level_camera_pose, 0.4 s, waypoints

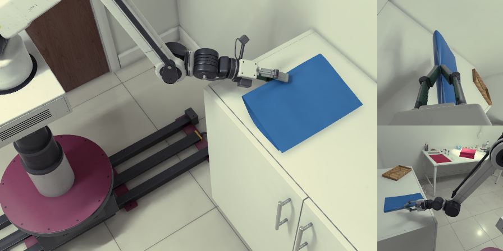R 200 1215 1068, 94 33 1, 29 -81 -51, 3. Camera 2102, -6 80 60, 100 8 0
R550804517594533501529419449003

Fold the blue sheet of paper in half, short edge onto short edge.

R549810518594534501530419449006
